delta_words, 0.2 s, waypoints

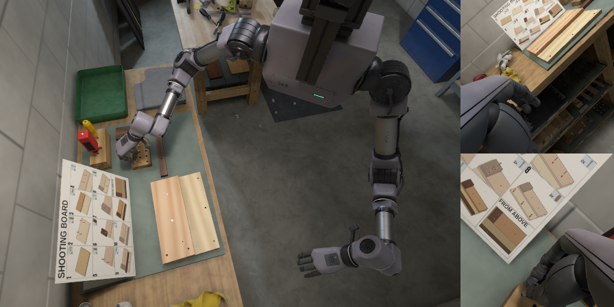R -413 1009 539, 0 100 0, -91 0 -42, 0, tips 15 39 124, 21 51 125, 5 55 125, -12 41 59, -27 39 53. L 318 948 121, 0 100 0, 100 0 8, 88, tips 15 5 124, 25 -98 126, 5 -98 125, -15 -99 122, -38 -94 107. Base. Camera 1109, 2 87 49, 100 -2 0

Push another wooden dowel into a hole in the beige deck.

R right 21 up 2 near 41 ccw 8t500505498i500498499m500496498r500500500l500500500 L right 0 cw 1 close 1t501498500i500501500m500500501r500500500l499497499 B500500500
